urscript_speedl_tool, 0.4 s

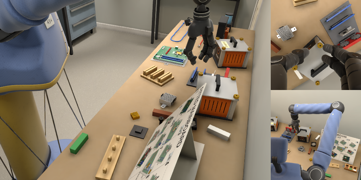R 275 459 899, 11 99 2, 87 -11 48, 31, tips 0 -28 177, 15 26 178, -15 26 178. Base. Camera 662, 0 57 82, 100 -1 0

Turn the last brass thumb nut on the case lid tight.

speedl(in_tool([0.021, -0.071, -0.069, -0.36, -0.17, -0.71]), a=5)
rq_move(190)
set_thumb([0.000, -0.007, 0.000])
set_index([0.000, 0.006, 0.000])
set_middle([0.000, 0.008, 0.000])
set_base([0.000, 0.000, 0.000])
